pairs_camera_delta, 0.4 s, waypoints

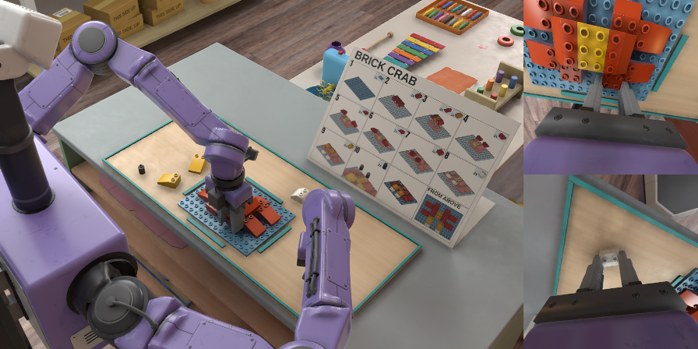R 117 217 1193, 0 73 69, -98 -12 13, 30. L -68 102 1304, 0 73 69, 73 47 -50, 30. Base. Camera 1004, 0 -73 -68

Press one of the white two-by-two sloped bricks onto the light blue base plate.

R: position x=+1 y=+1 z=+1 rotation rx=-0.2 ry=+0.0 rz=-0.1 grip=-30 | L: position x=+0 y=+3 z=+3 rotation rx=-0.2 ry=+0.0 rz=+0.2 grip=-30 | base forward=+0 left=+0 turn_left=+0.0
